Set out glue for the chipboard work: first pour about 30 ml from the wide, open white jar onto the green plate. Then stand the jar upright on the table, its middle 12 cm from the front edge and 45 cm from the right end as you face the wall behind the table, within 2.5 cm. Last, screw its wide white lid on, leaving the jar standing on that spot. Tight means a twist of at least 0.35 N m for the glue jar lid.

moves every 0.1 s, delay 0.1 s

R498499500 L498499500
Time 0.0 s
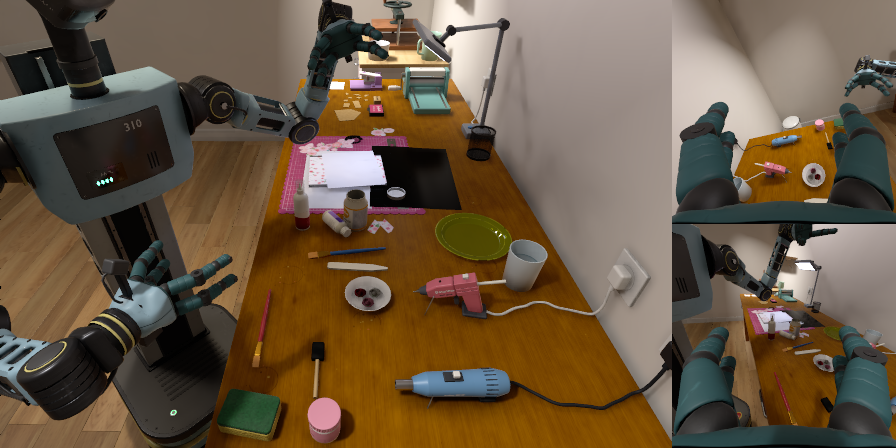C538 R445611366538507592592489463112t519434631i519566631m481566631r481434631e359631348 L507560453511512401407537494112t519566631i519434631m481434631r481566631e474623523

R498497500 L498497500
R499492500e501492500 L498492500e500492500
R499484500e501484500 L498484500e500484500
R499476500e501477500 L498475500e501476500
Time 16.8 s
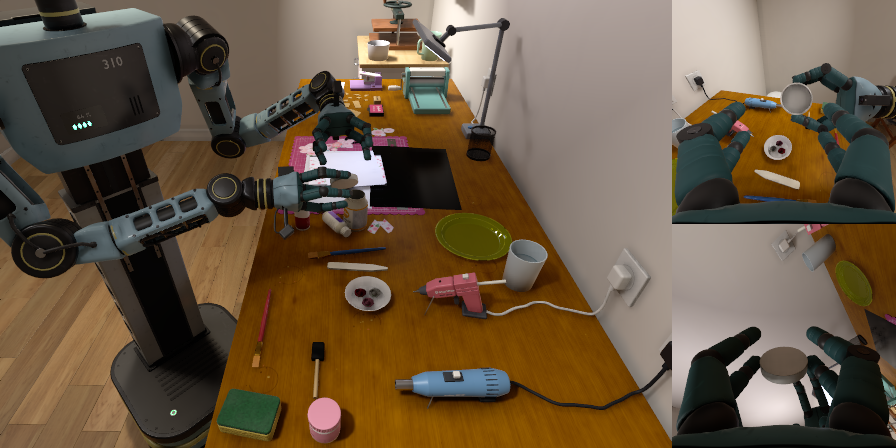C538 R503612419599504512490581558046t519468631i519531631m481533631r481466631e379617383 L506606448520525405402500479081t519549631i519451631m481452632r481549631e428626507

R479492488478501499500 L499536559507494502500
R478491488477502500500r500515498 L499536560507494501500
R478491488477502500500m500486497 L499536560507493502500
R479491489476502499500m500486497r500516497 L499537560507493502500
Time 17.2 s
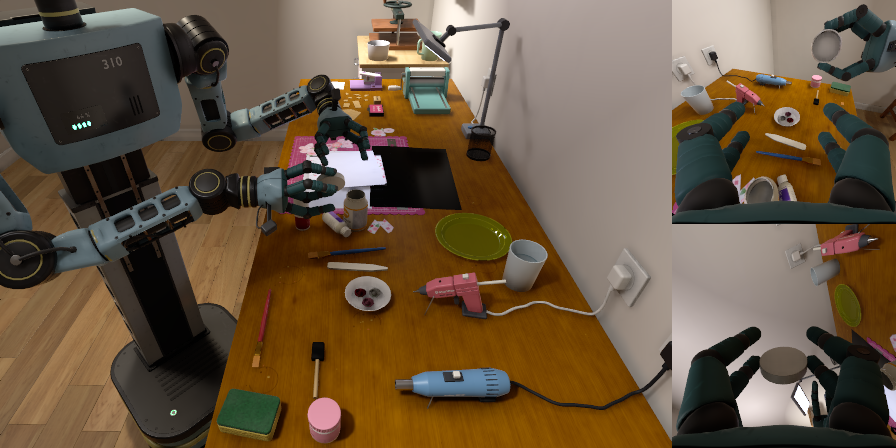C538 R496610415599506509491593535046t519468631i519531631m481533631r481466631e376614373 L506618468526533409404500472082t519549631i519451631m481451632r481549631e420623512

R482493490476501499500m500485497 L499538555507494502500
R486494492476501499500r500517497 L500539548506494502500
R490496495477502500500 L500539536506495501500
R493497497477503500500r500518497 L501538524505495501500
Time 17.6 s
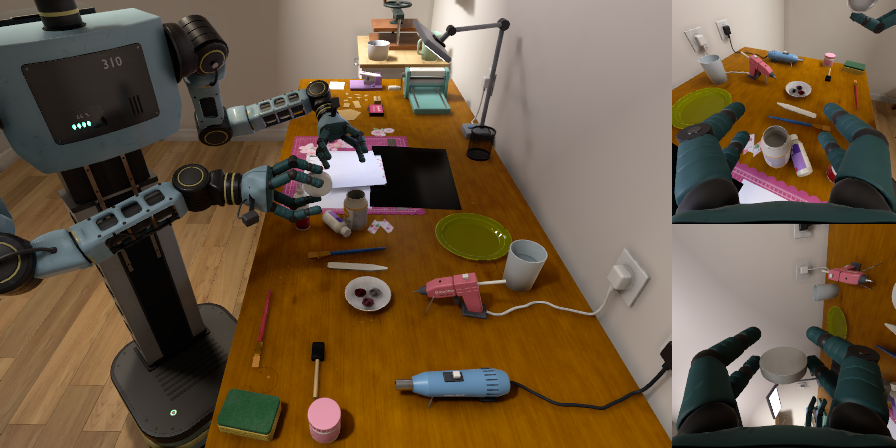C538 R491608412600507505492599507046t519468631i519531631m481533631r481466631e374610365 L507632487532539414406500465082t519549631i519451631m481451632r481549631e416621515

R496498499479503500500 L500533513
R497498499483502500500m500484497 L500525504503498501500
R498499500488501500500r500519496 L500516500
R498499500
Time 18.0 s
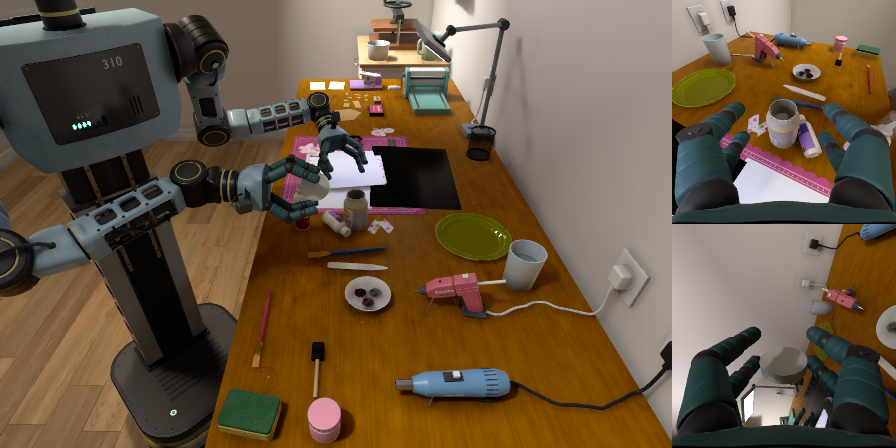C538 R490607411600508501492598484046t519468631i519531631m481533631r481466631e376607362 L507643491535543417408500462082t519549631i519451631m481451632r481549631e415621515

hold
Rm500483497r500520496 L499499500500499500500
hold
hold
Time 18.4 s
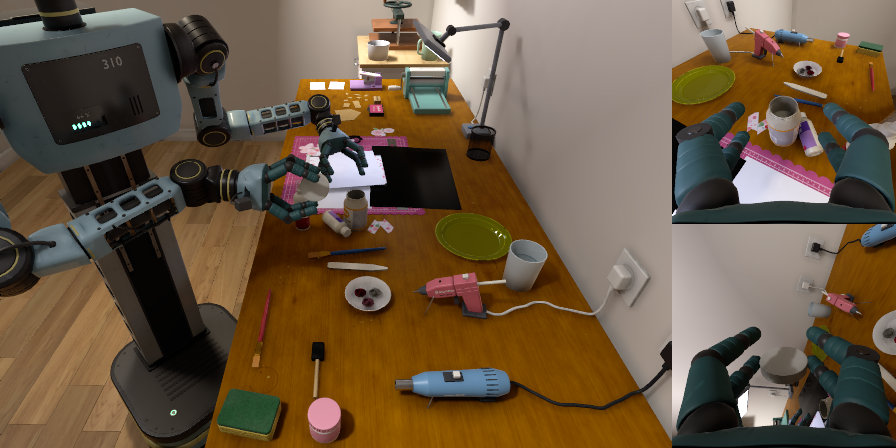C538 R489607411600508500492598480046t519468631i519531631m481533631r481467631e376606362 L507644491535544417408500461082t519549631i519451631m481451632r481549631e415621515

Rr500520495 L500503498t500498500i500504500m500503500r500497500
Rm500482497r500521495 L501507495t500491500i500515500m500514500r500486500
L503513491t500496500i500506500m500505500r500494500
Rm500481497 L505519487t500488499i500517499m500517499r500483499
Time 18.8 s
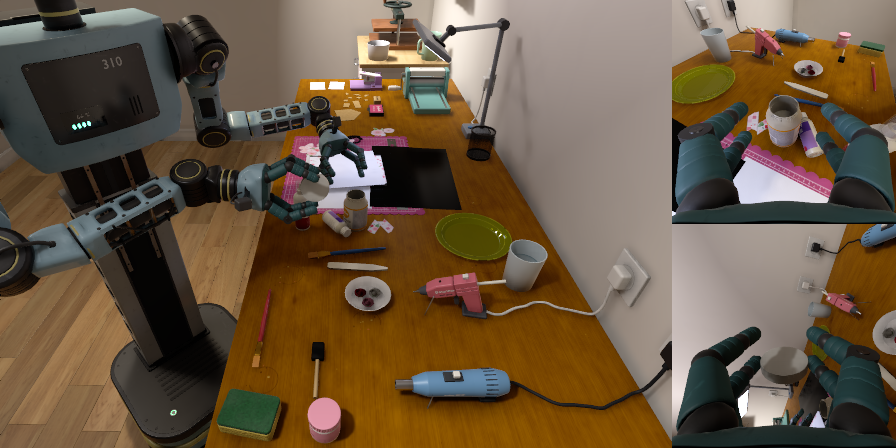C538 R489607411600508500492598480046t519468631i519531631m481534631r481467631e376606362 L508645490535544417408500461071t519544631i519458632m481457632r481543632e415621514

L507524483t500504500i500493500m500494500r500506500
Rm500480496r500521495 L508528481
L508527480i500489500m500489500
Rm500479496 L507525481m500494499r500506499
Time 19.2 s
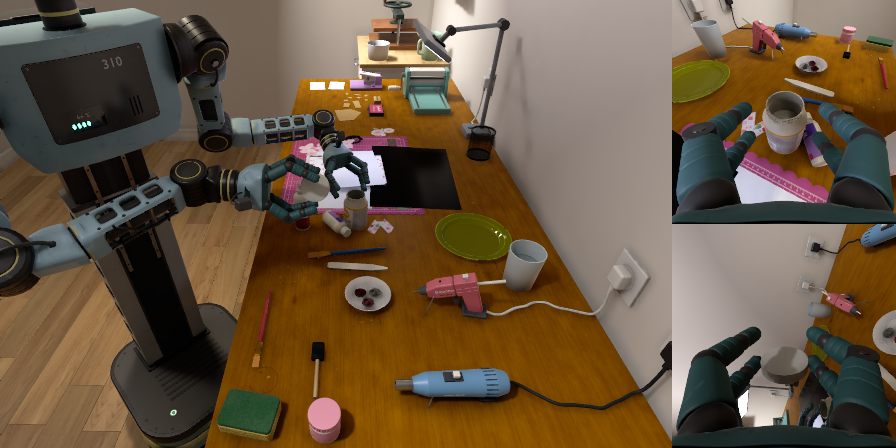C538 R489607411600508500492598480046t519468631i519531631m481534631r481467631e376606362 L511654484535543417408500461073t519545631i519457632m481457632r481543632e417623511

L506520484
Rr500522495 L504515487
Rm500478495 L503509491
L501505494
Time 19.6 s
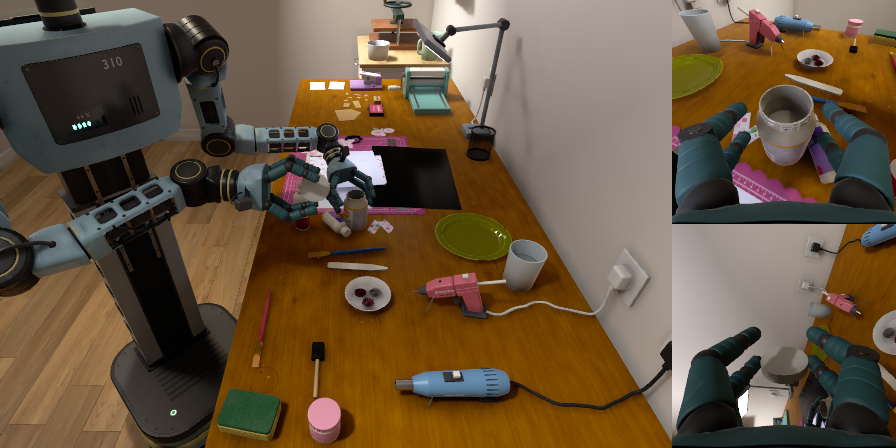C538 R490607411600508500492598480046t519468631i519531631m481534632r481467631e376606362 L513661479535543417408500461078t519547631i519453631m481453631r481547631e420625508

L500502497
Rm500477495
hold
Rm500477494r500523495 Lt500495500i500505500m500506500r500493500
Rm500476494 Lt500489500i500511500m500512500r500487500
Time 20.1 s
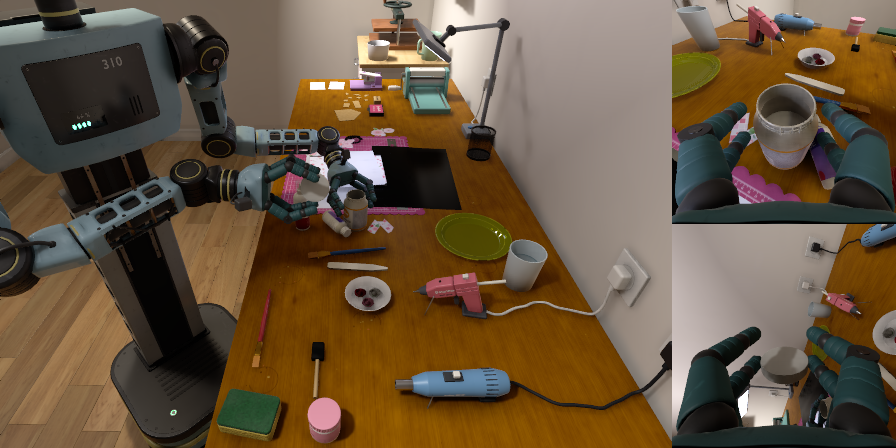C538 R489607411600508500492598480046t519468631i519531631m481533632r481467631e376606362 L514662478535544417408500461078t519547631i519453631m481453631r481547631e420625507

Lt500489500i500511500m500512500
Lt500498500i500501500m500501500r500498500
Rm500476494r500524494 Lt500496499i500509499m500509499r500490499
Lt500487498i500522496m500524496r500476496
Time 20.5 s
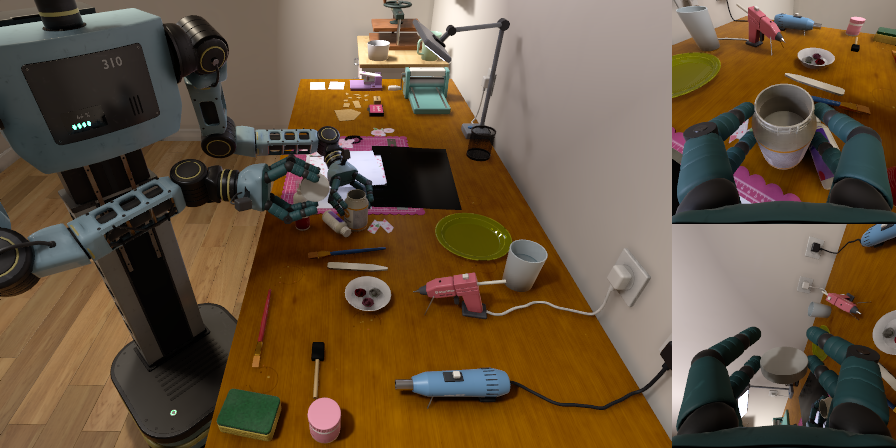C538 R489607411600508500492598480046t519468631i519531631m481533631r481467631e376606362 L514662478535544417408500461061t519539631i519461631m481461631r481539631e420625507

Lt500477495i500536490m500537490r500463490
Rm500475493
Rr500525494
L499500500t500483497i500530492m500532491r500467491
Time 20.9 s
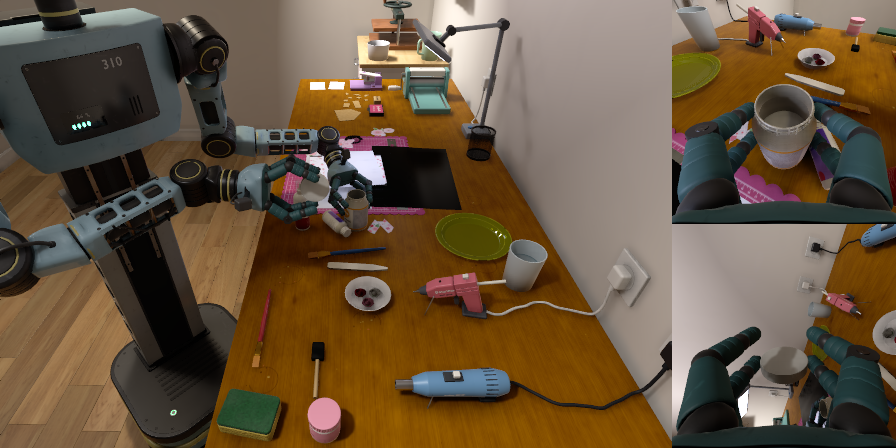C538 R489607411600508500492598480046t519468631i519531631m481533631r481467631e376606362 L514662478535544417408500461053t519534630i519465631m481463631r481536631e420625507

Rm500475493r500525493 Lt500485497i500528493m500530492r500470492
Lt499486498i500526494m500528493r500472493
Rm500474493r500526493 Lt499487498i500524494m500527494r500473494
Lt499488498i500524495
L499499501i500523495m500526494
R499499500498500500500 L500495500
R499499500495501500500r500527492 L501489500500499500500
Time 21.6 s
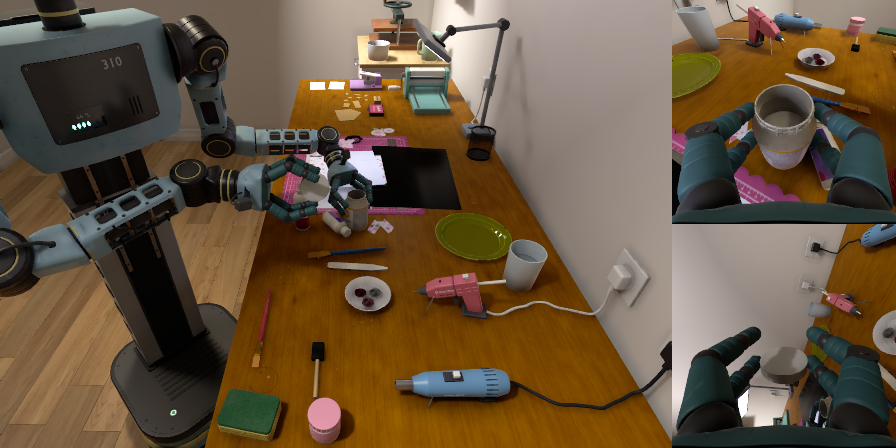C538 R489607411600508500492598480046t519468631i519531631m481533631r481467631e376606362 L514662478535544417408500461054t519535630i519465631m481463631r481537631e421625507

R498499500491501500500 L503479499
R497499499487502500500m500473492 L505472499501498499500
R497499499483502500500 L513467498503498499500
R497499500480502500500 L523468497505497498500
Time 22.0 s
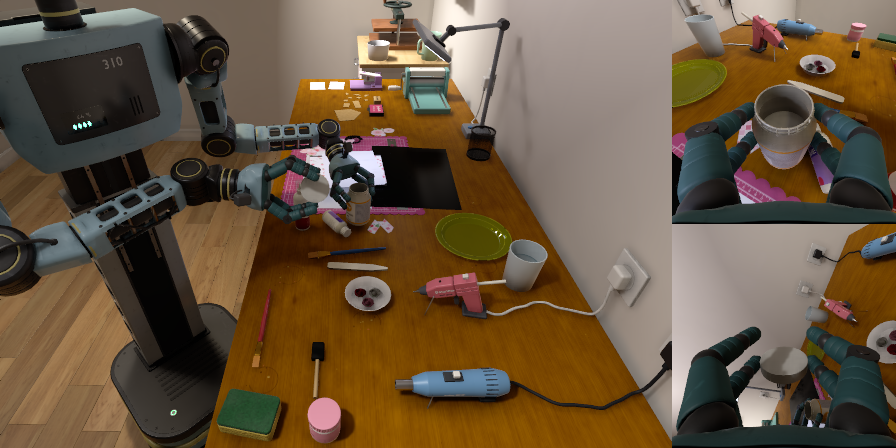C538 R489607411600508498491595469046t519468631i519531631m481533631r481467631e377605361 L515655478537544418409501459054t519535630i519465631m481463631r481536631e420625508

R498499500478502500500r500528492 L537476495508496497500
R498499500477503500500e510488498 L549484493511495496500
R498499500478503500500 L558492492514494496500
R498499500478503500500m500472492r500528491 L563496492516494495500
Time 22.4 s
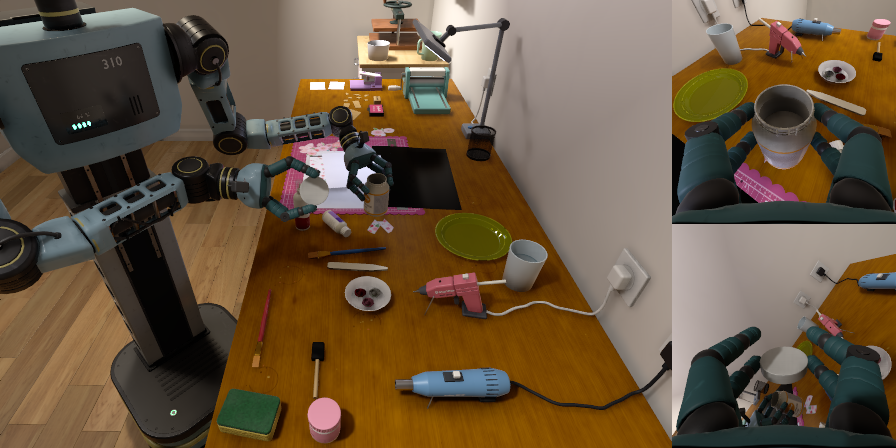C538 R489607411599507493490583446046t519468631i519531631m481533631r481467631e380602361 L529648476541551425411508456054t519535630i519465631m481463631r481536631e428625510

R497499500478502500500 L565498492517494495500
R497499499477502500500r500529491 L565498492517494494500
R497499500477503500500 L566499491517493494500
R497499500477503500500 L565499491518493494500t500481496i500529492m500531492r500468492
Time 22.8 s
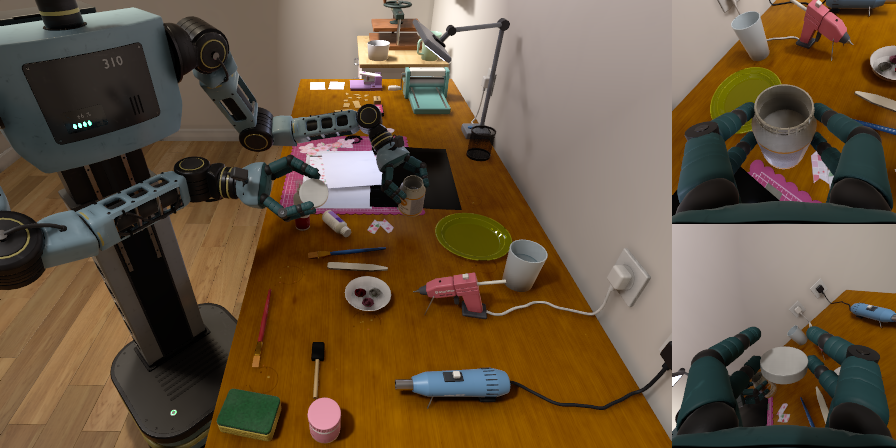C538 R489607411599505488488566426046t519468631i519531631m481533631r481467631e382599360 L552649473549562439414521453054t519535630i519465631m481463631r481536631e446622509

R498499500478503500500e510490501 L563499491518494494500
R498499499478502500500m500471491r500529491 L560499492519494494500
R498499499477503500500 L553500493519495494500
R497499500477503500500r500530490 L545500494520495494500t499483497i500527493m500530493r500470493
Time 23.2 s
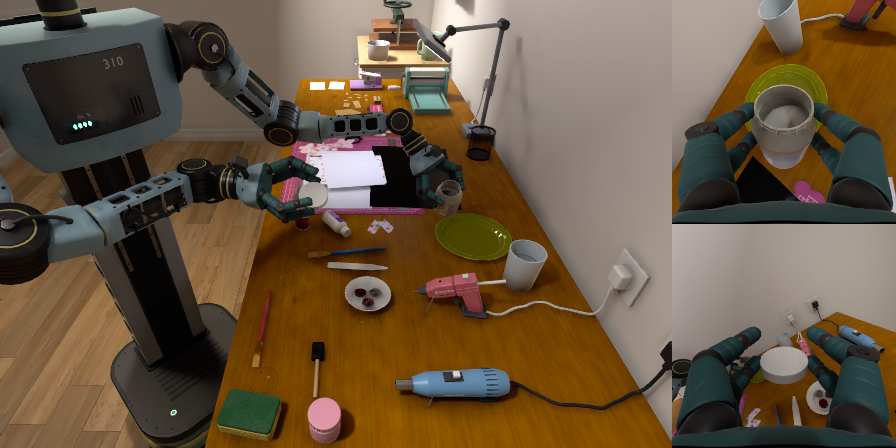C538 R489607410599501484485543411046t519468631i519531631m481533631r481467631e385596360 L575649470556570456419536454053t519534630i519465631m481463631r481536631e465615504

R497499500477503500500 L535501495522496494500m500529493
R497499500478502500500e508490501 L528501496522497494500t499484497i500526494r500471493
R497499499478502500500m500470491 L522501496521498494500m500528493
R497499500478502500500 L518502497518499495500
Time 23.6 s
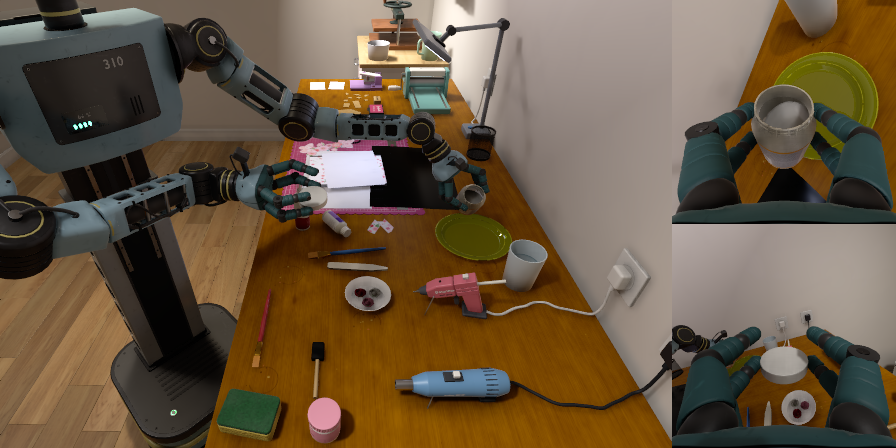C538 R488607410598496481482518403046t519468631i519531631m481533631r481467631e388593361 L588651469563575477424552461053t519534630i519465631m481463631r481536631e477608496

R497499500481502500500r500531490 L512501497515499496500
R497499500485502500500 L508500498510499497500
L503499499506500498500
R498499500
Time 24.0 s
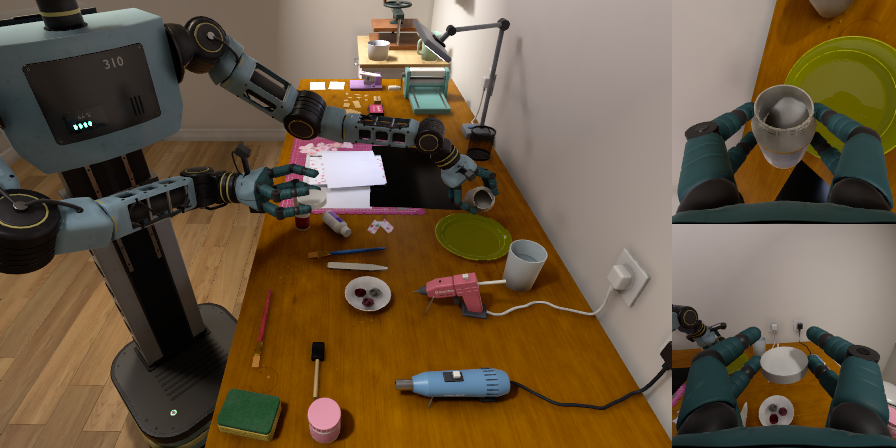C538 R488607410598492480480496402046t519468631i519531631m481533631r481467631e390590361 L593652468566574490427561470053t519534630i519465631m481463631r481536631e481604490

Rm500469490
hold
Rr500532489
hold
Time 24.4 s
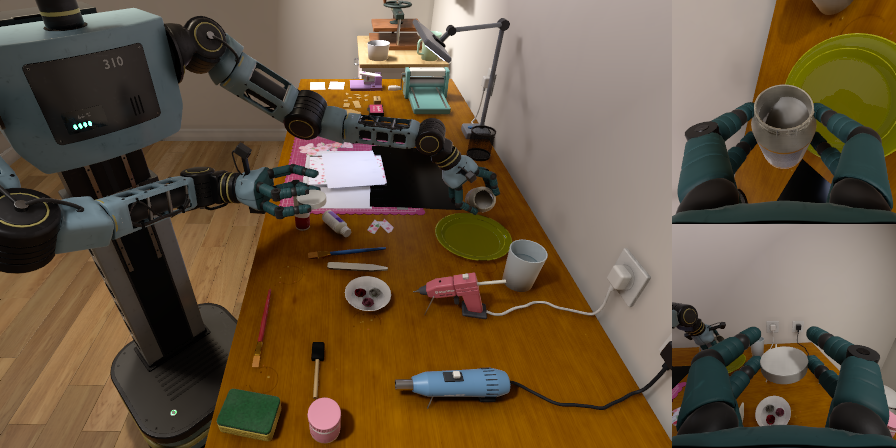C538 R488607410598492480480495402046t519468631i519531631m481533631r481467631e390590362 L593651468566574491427562471053t519534630i519465631m481463631r481536631e482603490

hold
Rm500468490 L497498499
L496498499
hold
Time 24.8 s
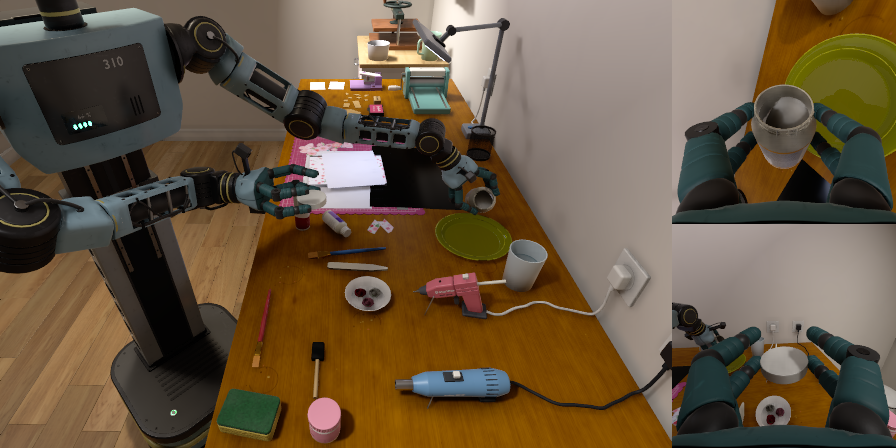C538 R488607410598492480480495402046t519468631i519531631m481533631r481467631e390590362 L593652468566574491427562471053t519534630i519465631m481463631r481536631e481603490

Rr500533489 L497498500
hold
Rm500468489
hold
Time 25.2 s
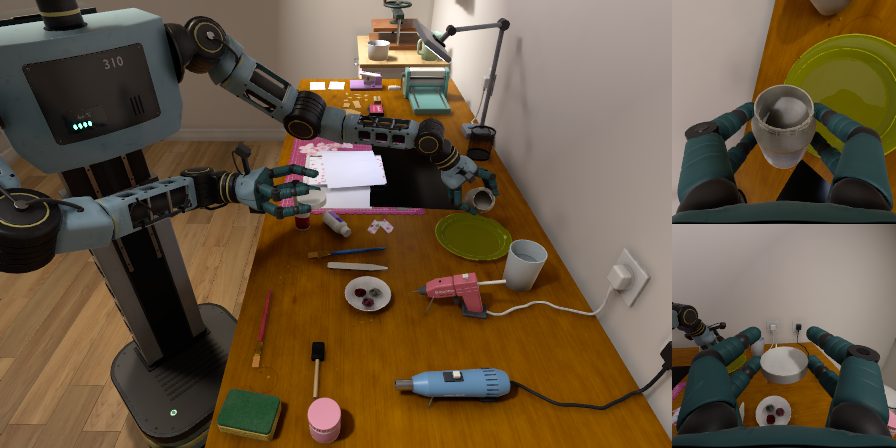C538 R488607410598492480480495402046t519468631i519531631m481533631r481467631e390590362 L593652468566574491427562471053t519534630i519465631m481463631r481536631e481604490

Rm500467489
Rr500533488
hold
Rr500534488
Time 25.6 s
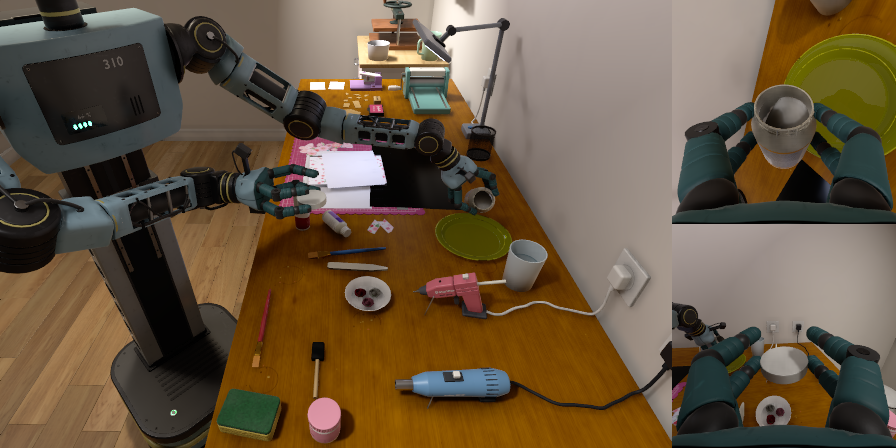C538 R488607410598492480480495402046t519468631i519531631m481533631r481467631e390590362 L593652468566574491427562471053t519534630i519465631m481463631r481536631e481604490

hold
hold
Rm500466489
hold
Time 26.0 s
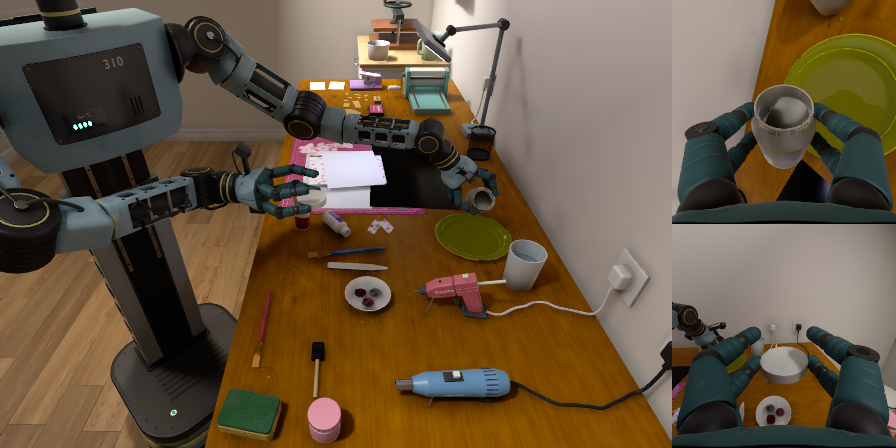C538 R488607410598492480480495402046t519468631i519531631m481533631r481468631e390590362 L593652468566574491427562471053t519534630i519465631m481463631r481536631e481604490

hold
Rm500466488r500535488
hold
hold
